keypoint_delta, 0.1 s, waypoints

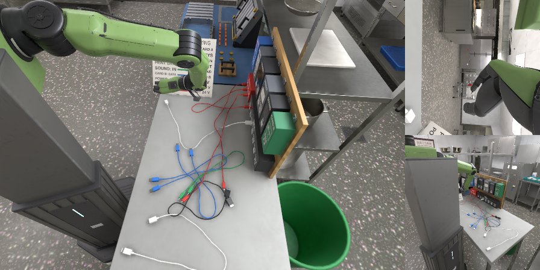R -193 664 789, -55 54 64, -82 -21 -53, 18, tips 15 24 124, 15 70 125, 6 44 74, -10 41 66. Base. Camera 1628, 2 79 61, 100 -2 0

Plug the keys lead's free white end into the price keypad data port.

R501525501494498498502499502t500500500i500500500m500499499r500500499 B500500500
